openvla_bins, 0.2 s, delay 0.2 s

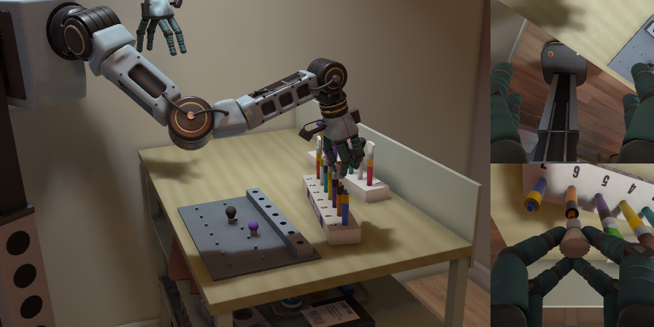R 232 6 1262, 27 87 42, -34 -32 88, 11, tips 18 -12 130, 19 16 131, -19 6 130, -19 -5 130. L -229 -313 1510, 4 94 35, 78 18 -60, 112, tips 19 66 131, 19 -66 131, -19 -66 131, -19 66 131. Base. Camera 610, -5 -94 -35

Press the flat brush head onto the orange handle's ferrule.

128 132 128 127 128 128 0 128 128 128 128 128 128 128 128 128 128 128 128 128 128 128 128 128 128 255 128 128 128 128 128 128 128 128 128 128 128 128 128 128 128
